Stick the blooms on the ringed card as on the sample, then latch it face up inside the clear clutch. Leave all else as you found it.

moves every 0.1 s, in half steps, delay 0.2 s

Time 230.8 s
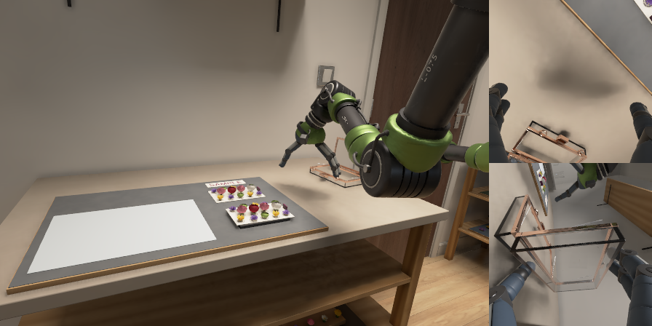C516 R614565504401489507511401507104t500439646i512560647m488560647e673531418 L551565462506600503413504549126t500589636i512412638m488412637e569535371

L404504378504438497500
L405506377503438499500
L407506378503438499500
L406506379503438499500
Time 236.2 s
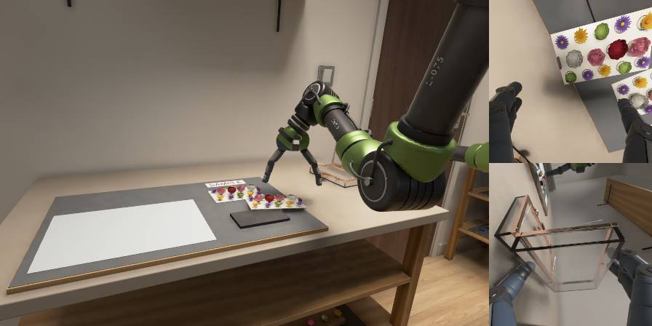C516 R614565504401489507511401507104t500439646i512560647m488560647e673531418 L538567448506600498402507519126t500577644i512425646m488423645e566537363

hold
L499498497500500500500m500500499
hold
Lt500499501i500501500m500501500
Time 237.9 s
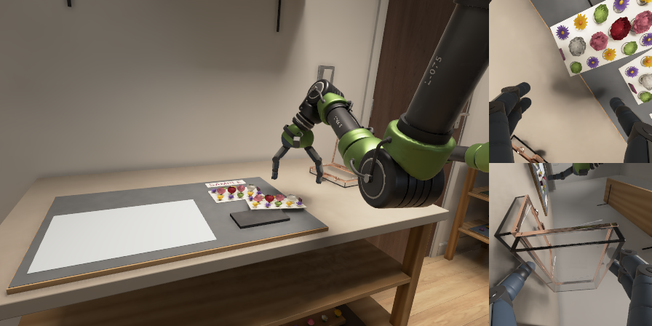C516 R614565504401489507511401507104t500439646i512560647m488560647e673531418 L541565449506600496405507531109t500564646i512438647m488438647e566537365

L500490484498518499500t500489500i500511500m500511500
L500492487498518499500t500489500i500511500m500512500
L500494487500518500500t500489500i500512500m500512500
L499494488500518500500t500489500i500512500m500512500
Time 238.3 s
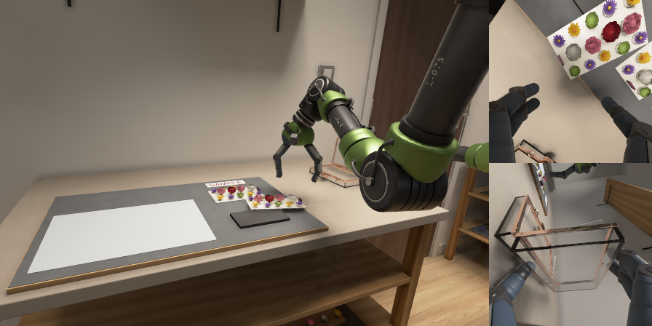C516 R614565504401489507511401507104t500439646i512560647m488560647e673531418 L540563447506600495409508541084t500551646i512450647m488450647e566538363

L499494488500518500500t500489500i500512500m500512500
L499496488498518499500t500488500i500512500m500512500
L499498488498518499500t500488500i500512500m500512500
L499498488500518500500t500487500i500512500m500512500
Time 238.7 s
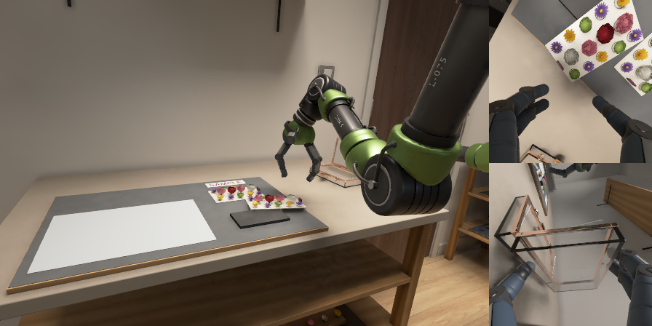C516 R614565504401489507511401507104t500439646i512560647m488560647e673531418 L540562445505600494414508550058t500538646i512463647m488464647e566538361

L499498488500518500500t500496499i500503499m500503499
Rt500511502m500489502 L501498489500518500500t500497500i500503500m500503500
L499498488498518499500t500497499i500502499m500502499
L499500488500518500500t500494499i500504500m500504500
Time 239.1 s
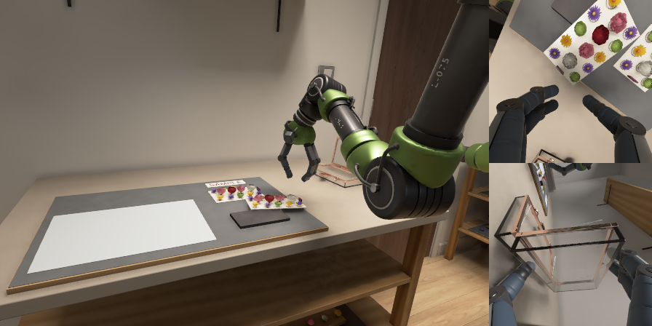C516 R614565504401489507511401507104t500439646i512560647m488560647e673531418 L540562444505600493420508559032t500525646i512476647m488476647e567539359

L499500488500518500500t500499500i500501500m500501500
R499498497 L500500487500518500500t500497499i500503499m500503499
L500500487498518499500t500501500i500499500m500499500
L499500488498518499500t500497500i500502500m500502500
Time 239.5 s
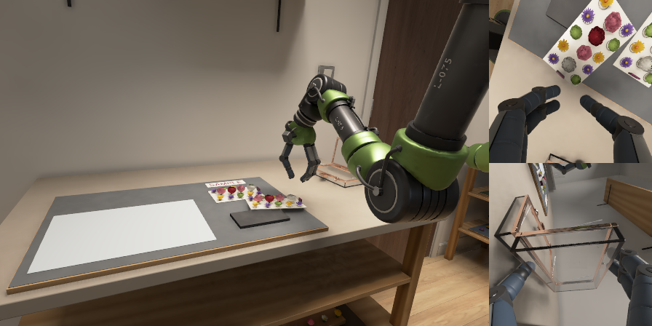C516 R614565504401489507511401507104t500439646i512560647m488560647e673531418 L540562442504600492427509567026t500522645i512478646m488479646e567539357

L499502488498518499500t500497500m500502500
L499502488500518500500i500502500
L500502487500518500500t500502500i500500501m500499500
L500502487500516500500
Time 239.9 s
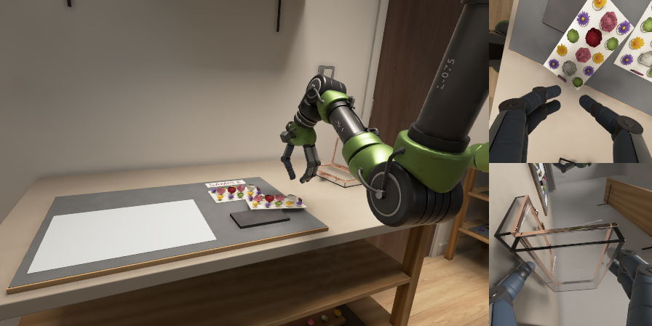C516 R614565504401489507511401507104t500439646i512560647m488560647e673531418 L540562440503599490434510575024t500520645i512479646m488480646e567539355

L499500488500516500500
L498500490500514500500
L498500490500512500500
L499500493498508499500
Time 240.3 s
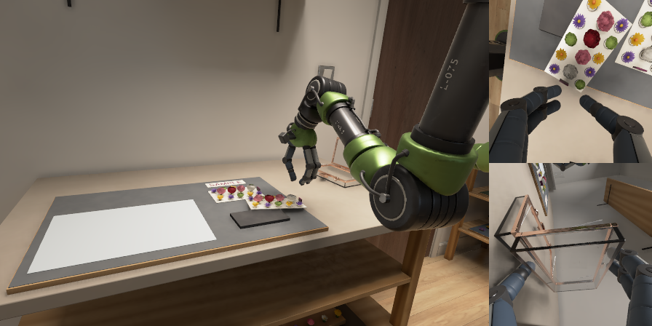C516 R614565504401489507511401507104t500439646i512560647m488560647e673531418 L540563438502599490442510581026t500522645i512479647m488479646e567540352

hold
L501500498500502500500
hold
hold
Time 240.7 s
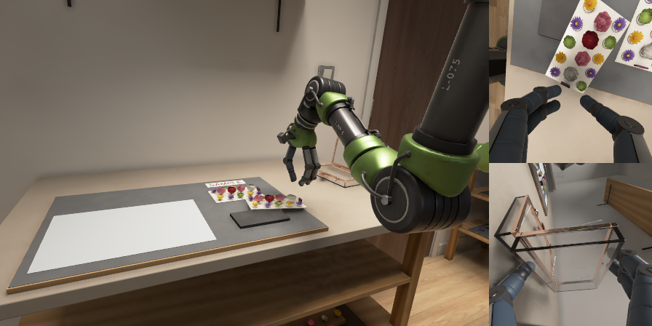C516 R614565504401489507511401507104t500439646i512560647m488560647e673531418 L540563438502599489447510584026t500522645i512479647m488479646e567540352

hold
L485508485
L470520475
L468530471498500499500
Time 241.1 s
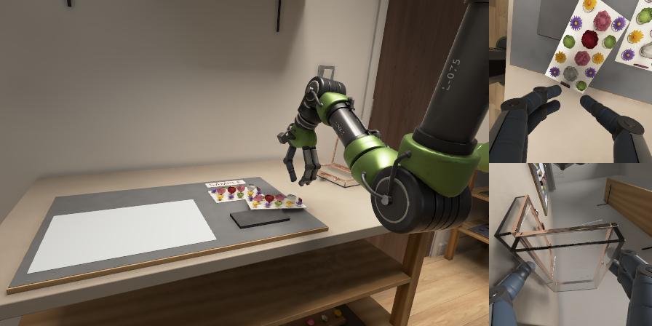C516 R614565504401489507511401507104t500439646i512560647m488560647e673531418 L540563438502599489447510584026t500522645i512479647m488479646e567540351

L474534477
L486538484
L494536490
L498526495
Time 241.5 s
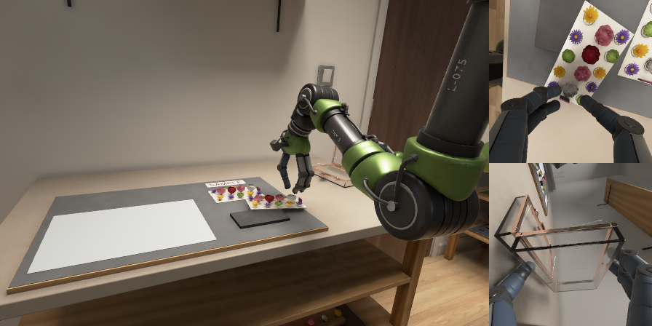C516 R614565504401489507511401507104t500439646i512560647m488560647e673531418 L535568434502599488447511584026t500522645i512479647m488479646e567541348

hold
hold
hold
Li500500499
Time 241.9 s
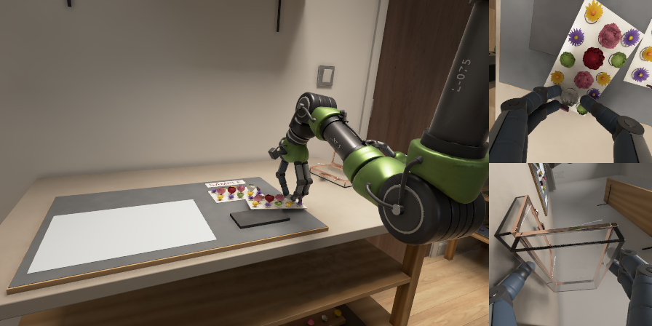C516 R614565504401489507511401507104t500439646i512560647m488560647e673531418 L535572433502599488447511584026t500522645i512479647m488479646e568541346

hold
Lt500496500i500506499m500504500
L498500499502500501500i500505500
hold
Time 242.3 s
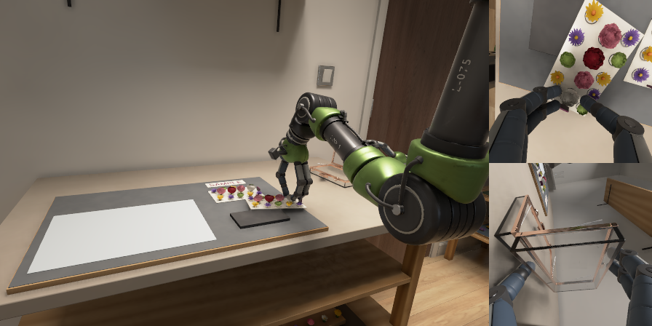C516 R614565504401489507511401507104t500439646i512560647m488560647e673531418 L535572433502599488447511584026t500522645i512479646m488479646e568541346

L498502499t500496500i500504500m500504500
L499502497t500501500i500499500m500504500
Lm500504500
Lt500499500i500502500m500499500
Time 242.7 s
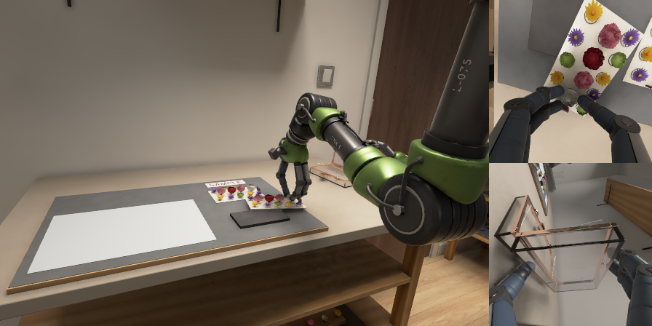C516 R614565504401489507511401507104t500439646i512560647m488560647e673531418 L535573433502599489447510584018t500518645i512483647m488483646e568541346

Lt500494499i500505499m500502499
Lt500493498i500506498
Li500505498m500504498
Lm500504499
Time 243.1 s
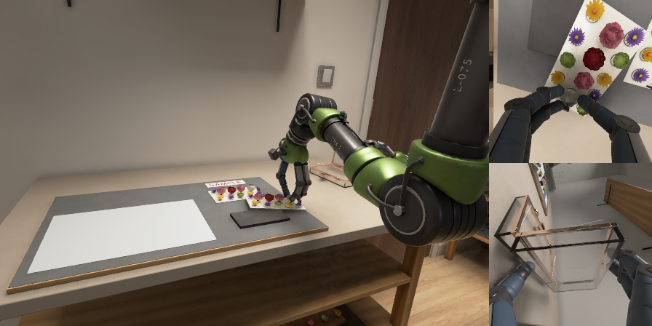C516 R614565504401489507511401507104t500439646i512560647m488560647e673531418 L535573433502599489447510584017t500518645i512483647m488484646e568541345

Lt500496499
L501498498i500505499
L500494500
L500490500
L500486500
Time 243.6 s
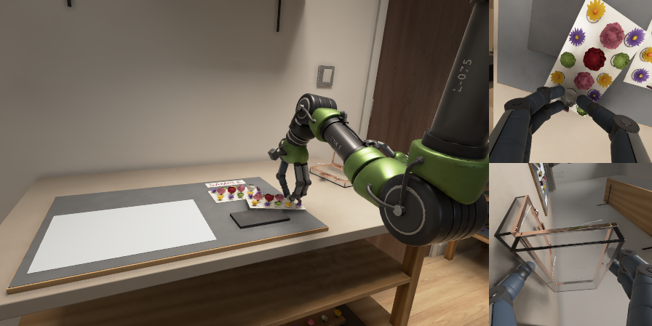C516 R614565504401489507511401507104t500439646i512560647m488560647e673531418 L535573433502599489447510584016t500517645i512484646m488484646e568541345

L500486500
L500484500t500495498
L500486500
hold
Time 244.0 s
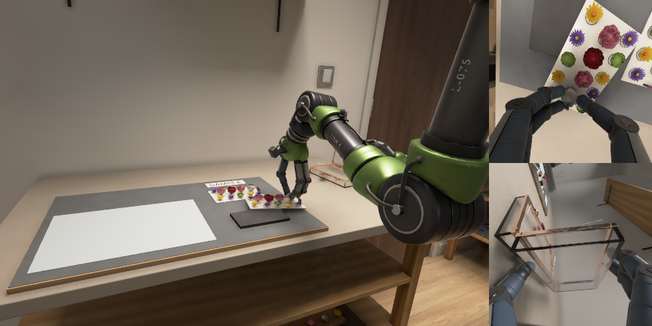C516 R614565504401489507511401507104t500439646i512560647m488560647e673531418 L535571433502599489447510584015t500517645i512484647m488485646e568541346

Lt500496499
L499498497
hold
hold
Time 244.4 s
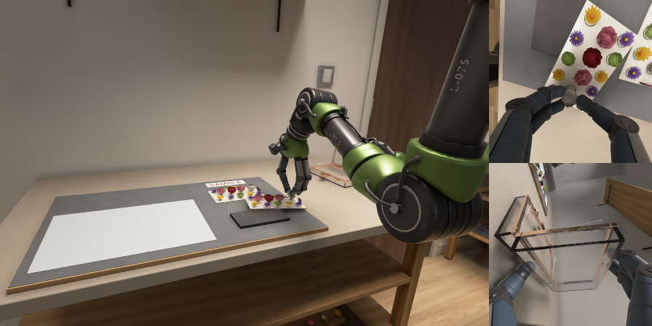C516 R614565504401489507511401507104t500439646i512560647m488560647e673531418 L535569434502599489447510584015t500516645i512484647m488485646e568541347

hold
L496476495500498500500
L491456491502494501500
L475456475504482502500
L458472459504468502500
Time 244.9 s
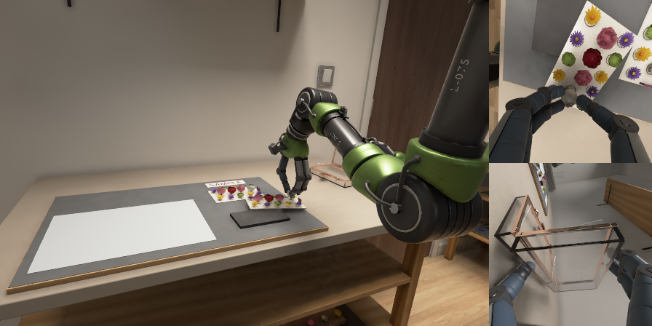C516 R614565504401489507511401507104t500439646i512560647m488560647e673531418 L535569433502599489447510584015t500517645i512484647m488485646e568541347

L445490446504458502500
L438496442504456505500
L436500441504454505500
L438498442506454506500
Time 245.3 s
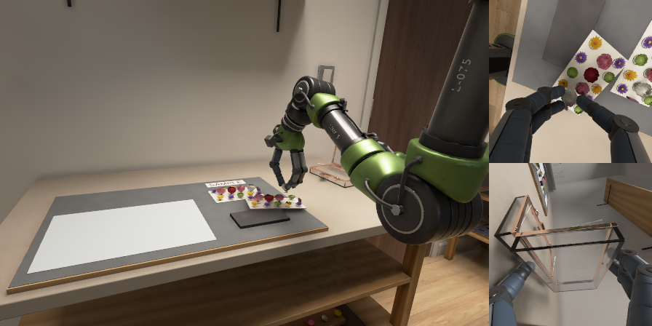C516 R614565504401489507511401507104t500439646i512560647m488560647e673531418 L529563428502600492435508575015t500517645i512484647m488485646e567541346

L438498442504454505500
L438500442504454505500
L436498441505454503500
L438500442507454504500
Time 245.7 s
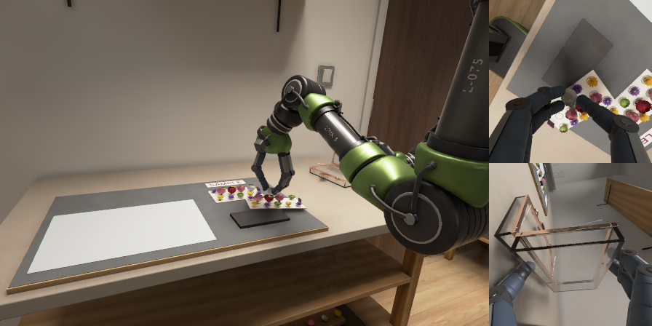C516 R614565504401489507511401507104t500439646i512560647m488560647e673531418 L518563419502600495417504555015t500517645i512484647m488485646e568541341

L446506448504458505500
L456514456503466504500
L472524472501478503500
L485534485
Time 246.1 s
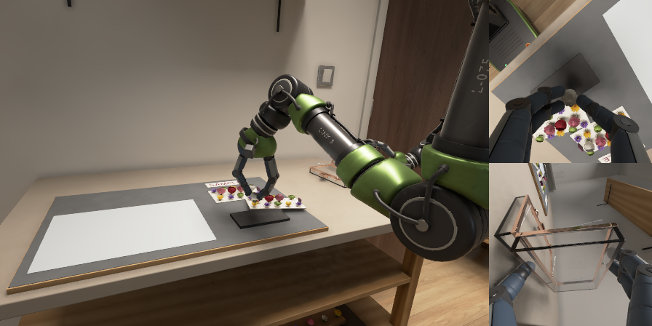C516 R614565504401489507511401507104t500439646i512560647m488560647e673531418 L507563410501600499405501532015t500517645i512484647m488485646e569541339

L495540493
L497540496
L499528497
L501514498
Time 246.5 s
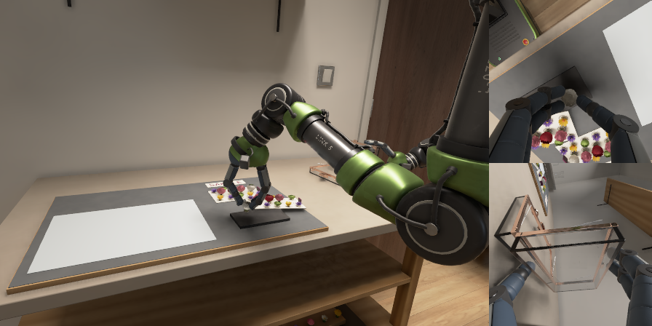C516 R614565504401489507511401507104t500439646i512560647m488560647e673531418 L504568406500600500403500522015t500517645i512484647m488485646e570541338

L501504498
hold
hold
Lt500498499i500502499m500502499
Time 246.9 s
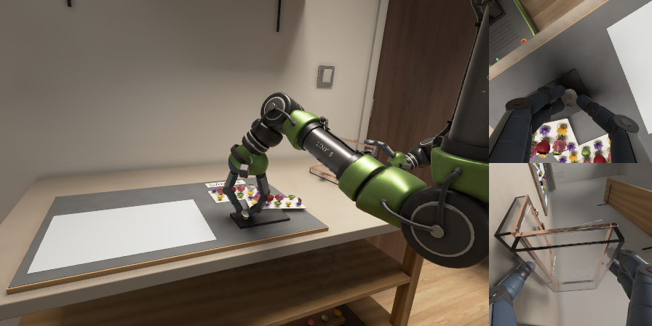C516 R614565504401489507511401507104t500439646i512560647m488560647e673531418 L504572406500600500403500522015t500517645i512484647m488485646e571541337

Lt500500501i500501500m500501500
Lt500502500i500498500m500498500
Lt500503500i500497500m500497500
Lt500504499i500495500m500495500
hold
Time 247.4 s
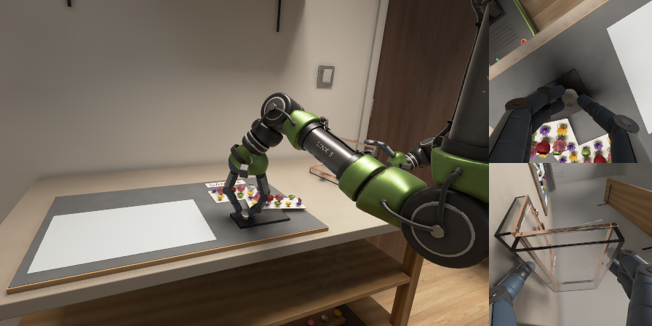C516 R614565504401489507511401507104t500439646i512560647m488560647e673531418 L504572406500600500403500522017t500518646i512483647m488484646e571541337

Lt500502500i500497500m500497500
Lm500498500
L502484501
L503456504
L506438514
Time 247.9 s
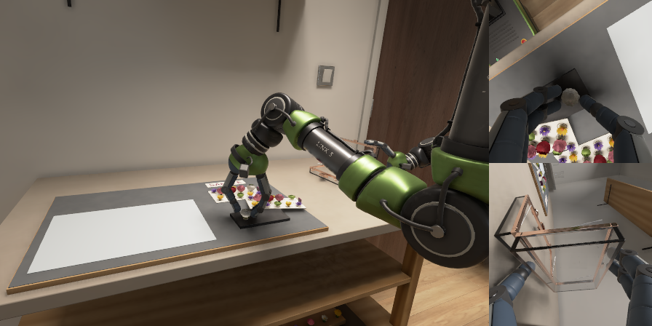C516 R614565504401489507511401507104t500439646i512560647m488560647e673531418 L504572406500600500403500522025t500522645i512479647m488480646e571541337

L511440531t500501501
L512456536
L509476525m500499500
hold
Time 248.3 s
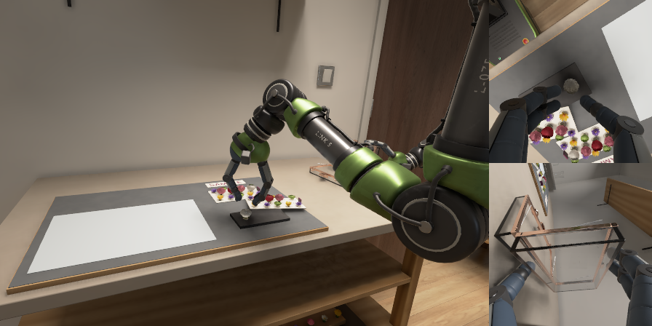C516 R614565504401489507511401507104t500439646i512560647m488560647e673531418 L504564409500600500403500522026t500522645i512479647m488479646e569541340

hold
hold
L522502514502492501500t500494500i500505500m500504501
L548504530502484501500
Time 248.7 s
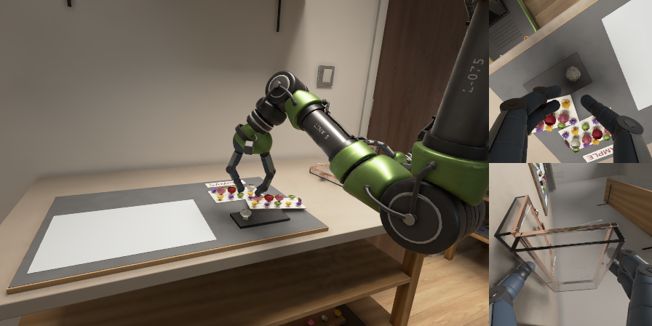C516 R614565504401489507511401507104t500439646i512560647m488560647e673531418 L506561412500600500403500522027t500523646i512479647m488478646e567541343

L574506549500478500500i500505500m500505500
L590506557500474500500t500497499i500502499m500502499
L596506563501472498500i500502500m500503500
L598506563501470498500i500501500m500502500
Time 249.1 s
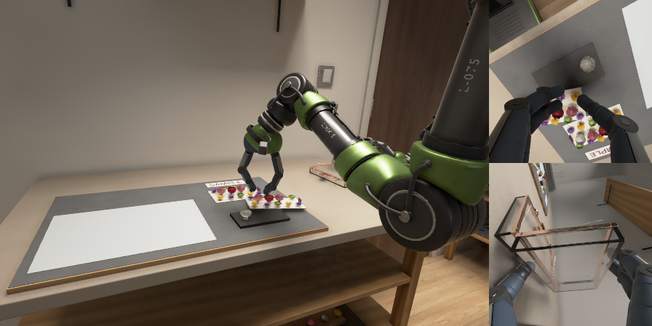C516 R614565504401489507511401507104t500439646i512560647m488560647e673531418 L514562417500600500401500514017t500517646i512483647m488482647e567541344

L598508563501470498500
L596508563500470500500
L584506554500474500500
L568504543501478498500
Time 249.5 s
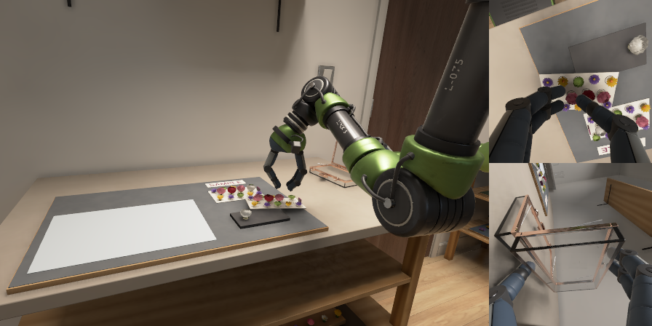C516 R614565504401489507511401507104t500439646i512560647m488560647e673531418 L530564428500600500400500496015t500516645i512484647m488484647e567540350

L541502524
L519500510501494498500
hold
hold
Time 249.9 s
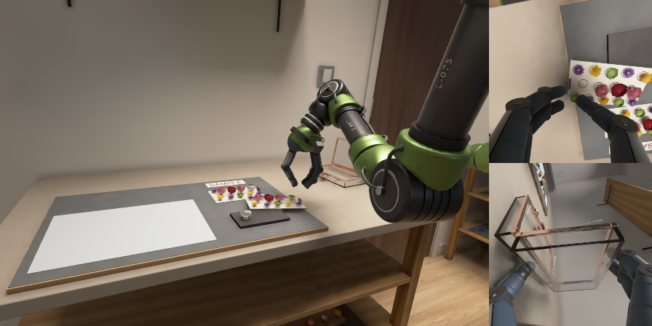C516 R614565504401489507511401507104t500439646i512560647m488560647e673531418 L541564435500600500401500485015t500516645i512484647m488484647e568539357

hold
L499514497488502498500
L497530496480502496500
L498540495478502495500
L498540495
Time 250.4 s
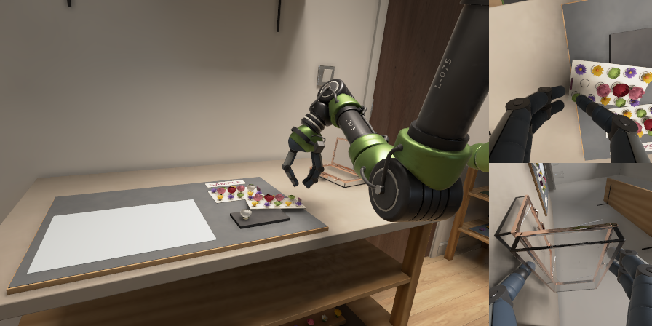C516 R614565504401489507511401507104t500439646i512560647m488560647e673531418 L541565435500600499401500485014t500516645i512484647m488484647e568539358

L499538493494500499500
L499536493
L501526494
hold
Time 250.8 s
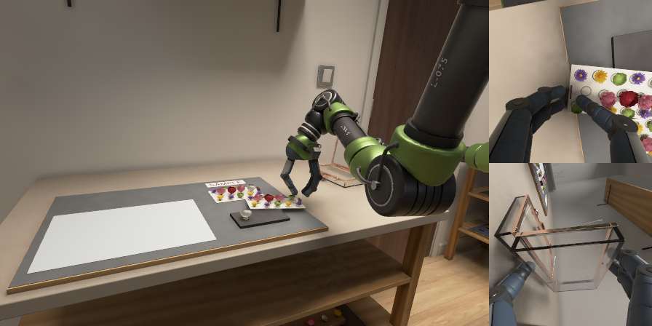C516 R614565504401489507511401507104t500439646i512560647m488560647e673531418 L541572435502599489401501485014t500516645i512484647m488484647e568538360

hold
hold
hold
Lt500496500i500505500m500505500
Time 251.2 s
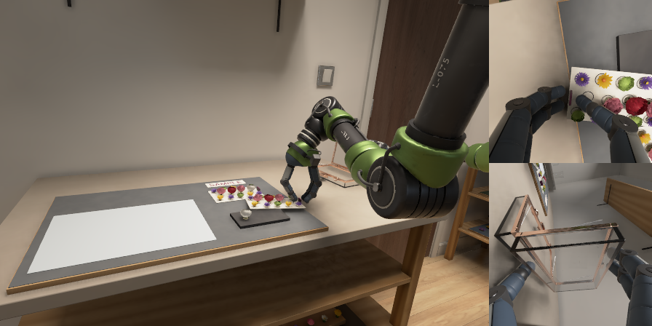C516 R614565504401489507511401507104t500439646i512560647m488560647e673531418 L541575434502599489401500485014t500516645i512484647m488484647e568539359

hold
Lt500496500i500505500m500505500
Lt500496501i500505500m500506500
Lt500496501i500505500m500505500
Lt500495500i500505500m500506500
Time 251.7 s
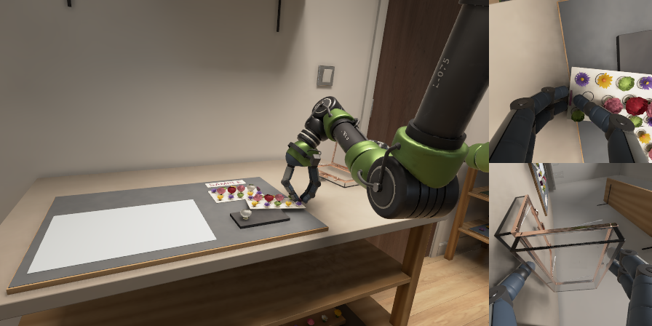C516 R614565504401489507511401507104t500439646i512560647m488560647e673531418 L541575434502599489401500485006t500512645i512489647m488489647e568539359

Li500502500m500502500
Lt500493496i500505497m500506497
Lt500486492i500511494m500511494
Lt500482489i500514492m500515492
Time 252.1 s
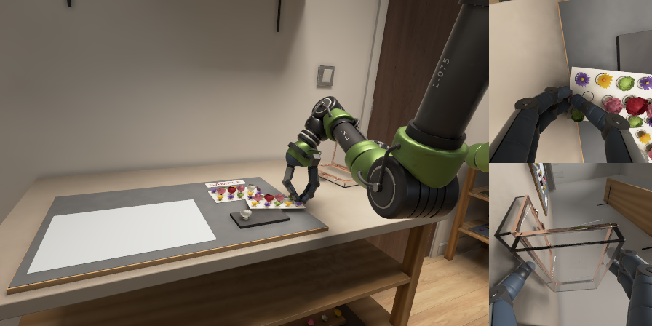C516 R614565504401489507511401507104t500439646i512560647m488560647e673531418 L541575434502599489401500485000t500509646i512492647m488492648e568539359

Lt500483491
Li500513494
L499492497
L499478497
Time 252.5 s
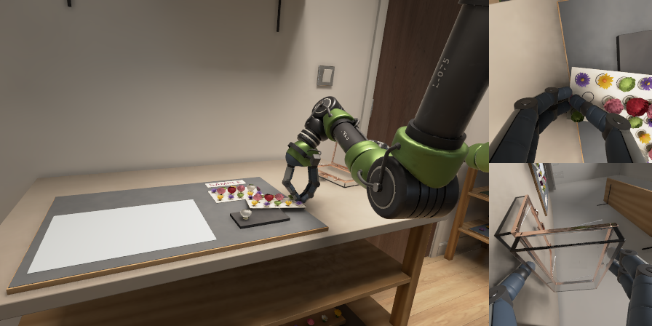C516 R614565504401489507511401507104t500439646i512560647m488560647e673531418 L541575434502599489401500485000t500508644i512494646m488494646e568539359

L499462497504500502500
L499450497511500501500
L504444502516504504500
L509446509519512503500
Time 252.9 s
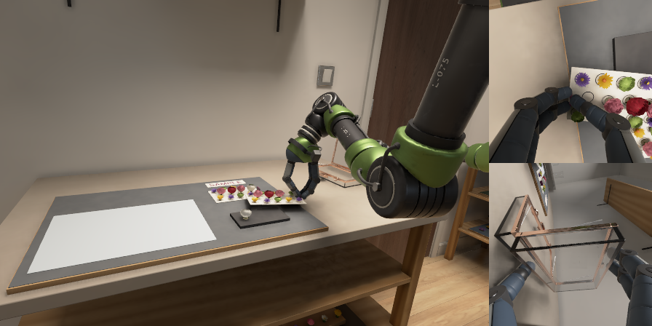C516 R614565504401489507511401507104t500439646i512560647m488560647e673531418 L541571434502599490401500485000t500508644i512493646m488494646e568539359

L520458522514522503500
L529474536509534500500
L535486546504542500500
L536492551502546501500
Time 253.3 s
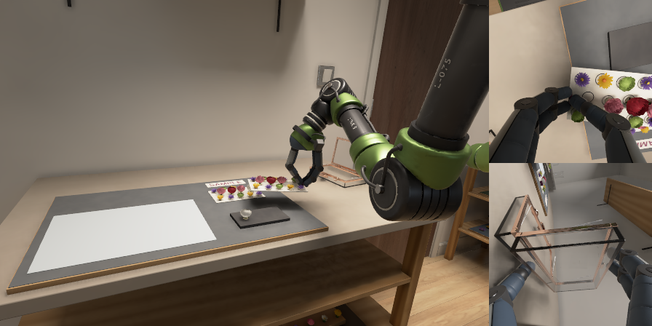C516 R614565504401489507511401507104t500439646i512560647m488560647e673531418 L543563437500600499400500493000t500508644i512493646m488494646e568539358

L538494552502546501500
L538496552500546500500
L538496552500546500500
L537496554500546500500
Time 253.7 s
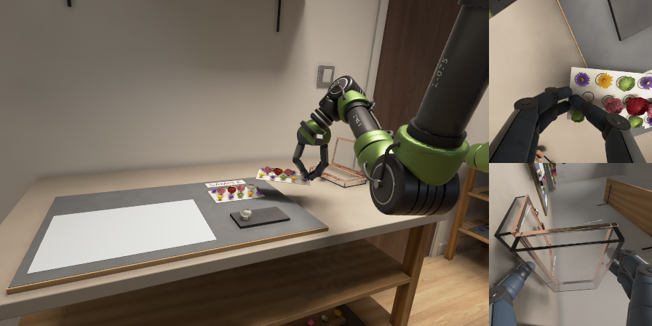C516 R614565504401489507511401507104t500439646i512560647m488560647e673531418 L549562446500600500402499519000t500508644i512493646m488494646e570538361

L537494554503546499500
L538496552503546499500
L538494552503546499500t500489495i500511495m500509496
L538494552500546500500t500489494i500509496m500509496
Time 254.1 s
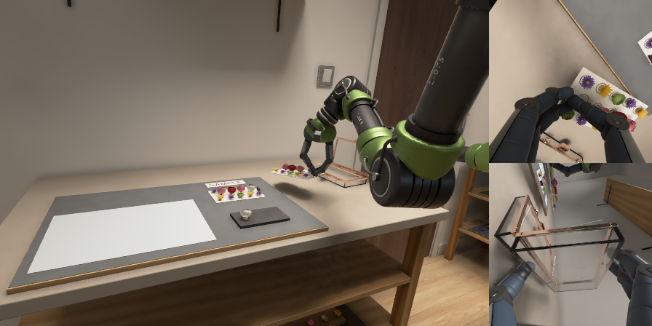C516 R614565504401489507511401507104t500439646i512560647m488560647e673531418 L556561455500600500411500545000t500504643i512495645m488498644e571537366

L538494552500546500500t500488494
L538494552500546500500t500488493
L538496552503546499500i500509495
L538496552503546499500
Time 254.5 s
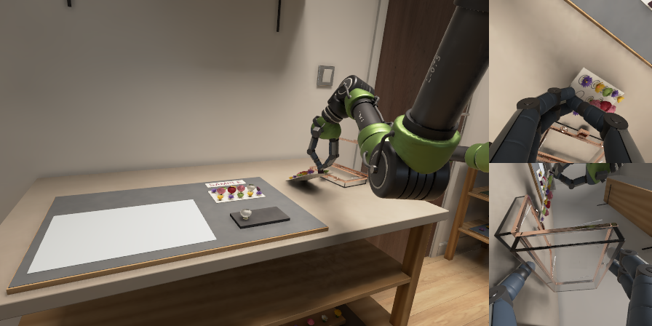C516 R614565504401489507511401507104t500439646i512560647m488560647e673531418 L562561464499600500426500567000t500503643i512497644m488498644e572535370

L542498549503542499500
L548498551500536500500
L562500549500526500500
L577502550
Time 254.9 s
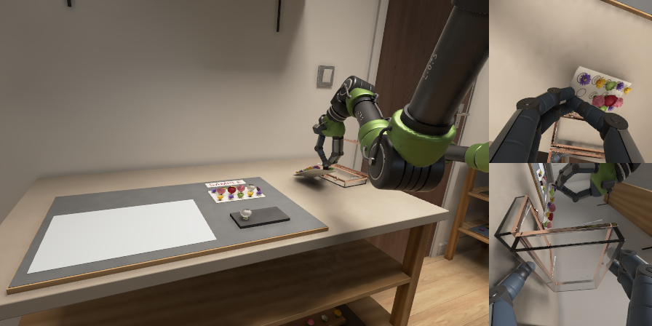C516 R614565504401489507511401507104t500439646i512560647m488560647e673531418 L569560473500600500446500584000t500503642i512497644m488498644e573533376

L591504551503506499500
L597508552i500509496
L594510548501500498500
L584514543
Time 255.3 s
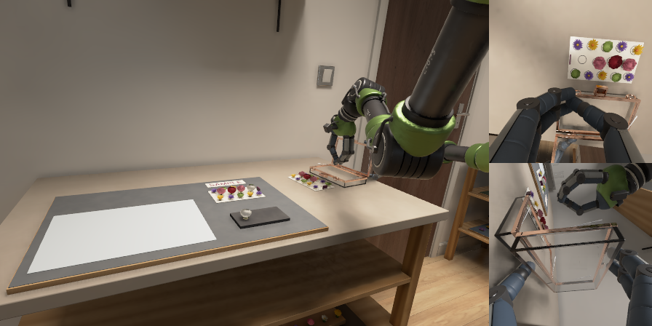C516 R614565504401489507511401507104t500439646i512560647m488560647e673531418 L583561482499600500453500588000t500502642i512498644m488498644e577529383

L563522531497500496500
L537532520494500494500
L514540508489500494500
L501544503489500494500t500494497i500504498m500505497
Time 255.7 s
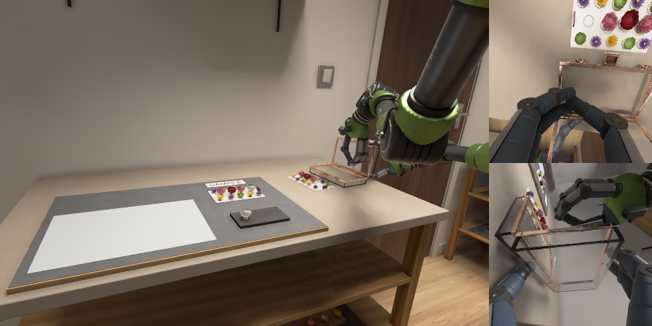C516 R614565504401489507511401507104t500439646i512560647m488560647e673531417 L596564489500600499453501588000t500502642i512498644m488498644e584524390

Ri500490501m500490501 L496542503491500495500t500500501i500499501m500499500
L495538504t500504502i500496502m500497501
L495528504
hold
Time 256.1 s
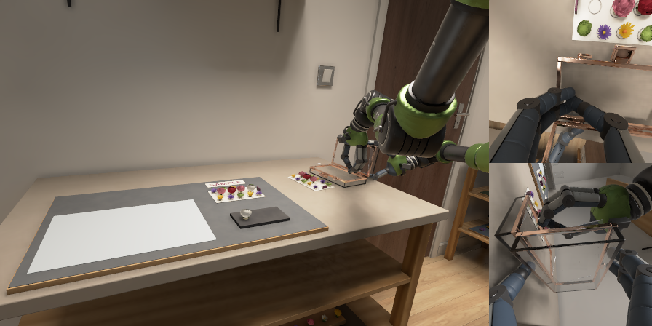C516 R614565504401489507511401507104t500439646i512560647m488560647e673531417 L597572490503600493453508588000t500504643i512497645m488497645e584521394

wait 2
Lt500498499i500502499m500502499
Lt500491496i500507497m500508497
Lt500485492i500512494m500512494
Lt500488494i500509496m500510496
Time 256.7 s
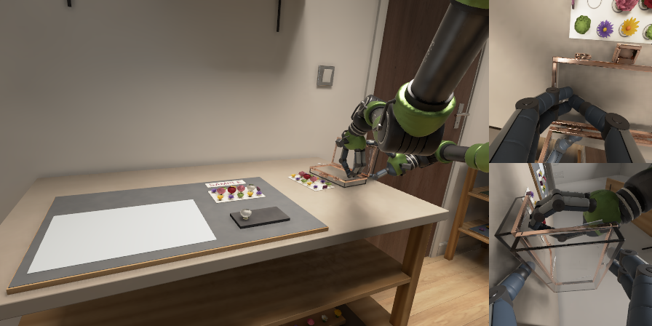C516 R614565504401489507511401507104t500439646i512560647m488560647e673531417 L597575491504600492454508588000t500505643i512495646m488496645e584520395

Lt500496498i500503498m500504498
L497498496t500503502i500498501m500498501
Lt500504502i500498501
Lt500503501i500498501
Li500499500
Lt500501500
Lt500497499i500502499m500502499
